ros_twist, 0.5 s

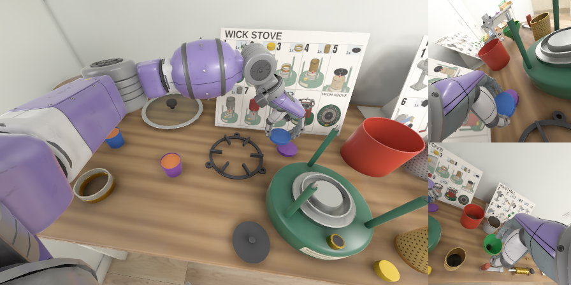R 453 -339 1153, 0 0 -100, 100 10 0, 40, tips 15 19 125, 24 74 125, 7 74 125, -10 40 66. L 564 69 922, 0 0 -100, -55 84 0, 52, tips 15 -13 124, 25 -80 125, 6 -79 125, -10 -41 57. Base. Head 33 48. Camera 165 43 1270, 56 36 -74, 54 -84 0

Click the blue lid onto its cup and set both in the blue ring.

right_twist: {linear: {x: 0.000, y: 0.000, z: 0.000}, angular: {x: 0.00, y: 0.00, z: 0.00}}
right_gripper: {position: 0.040}
right_thumb: {thumb_x: 0.000, thumb_y: 0.000, thumb_z: 0.000}
right_index: {index_x: 0.000, index_y: 0.000, index_z: 0.000}
right_middle: {middle_x: 0.000, middle_y: 0.000, middle_z: 0.000}
right_ring: {ring_x: 0.000, ring_y: 0.000, ring_z: 0.000}
left_twist: {linear: {x: -0.122, y: 0.200, z: 0.032}, angular: {x: 0.00, y: -0.01, z: 0.19}}
left_gripper: {position: 0.037}
left_thumb: {thumb_x: 0.000, thumb_y: 0.000, thumb_z: 0.000}
left_index: {index_x: 0.000, index_y: 0.000, index_z: 0.000}
left_middle: {middle_x: 0.000, middle_y: 0.000, middle_z: 0.000}
left_ring: {ring_x: 0.000, ring_y: -0.002, ring_z: -0.002}
cmd_vel: {linear: {x: 0.000, y: 0.000}, angular: {z: 0.000}}
head: {pan: 0.00, tilt: 0.00}
